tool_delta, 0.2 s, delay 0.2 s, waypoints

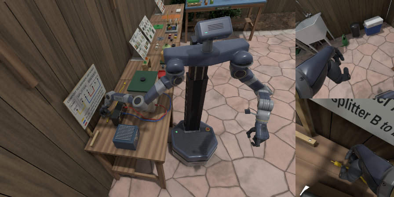R -511 1028 839, 8 96 -27, -97 14 20, 14, tips 17 26 106, 18 67 107, 6 44 74, -10 40 66, -21 39 60. L 506 934 477, -29 96 0, 0 0 100, 14, tips 17 -26 107, 17 -68 107, 7 -43 74, -5 -39 67, -29 -38 58. Base. Camera 1868, -10 71 70, 99 14 0

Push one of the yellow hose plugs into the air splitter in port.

R495502518500499500501t500500501i500500500m500500500r500501500l500500500 L499500500500500500501t500501500i499500500m499500500r503499500l498499502 B500500500
